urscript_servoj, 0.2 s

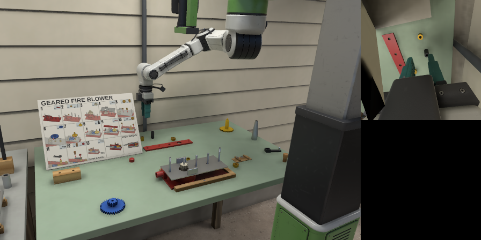R joints 17 91 -119 108 82 -63 3, 783 214 147, -1 0 -100, 100 -1 -1, 32. Torso joints 560. Base. Camera -517 695 609, 83 -44 -33, -45 -89 4
servoj([0.3013, 1.5868, -2.0708, 1.8808, 1.4295, -1.0937, 0.0463])
rq_move(169)
set_torso([0.560])
set_base([0.000, 0.000, 0.0000])

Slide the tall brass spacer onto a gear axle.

servoj([0.2637, 1.4949, -2.1333, 1.7949, 1.3475, -1.0423, 0.0474])
set_base([0.000, 0.000, 0.0001])
